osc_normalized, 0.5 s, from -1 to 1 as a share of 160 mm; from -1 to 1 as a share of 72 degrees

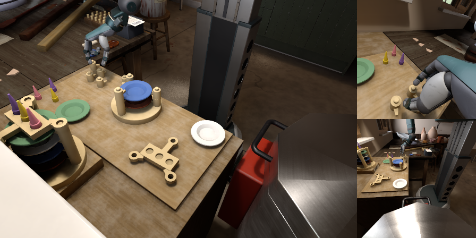R 457 -236 823, 34 18 -92, 47 -88 0, 20, tips 15 22 124, 15 71 126, 6 43 74. Camera 912 448 1294, -60 -40 -70, -60 80 5

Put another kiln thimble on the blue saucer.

[-0.094, -0.213, -0.078, 0.005, -0.012, -0.072, 0.57, 0.000, 0.000, 0.000, 0.000, 0.000, 0.000, 0.000, 0.000, 0.000]
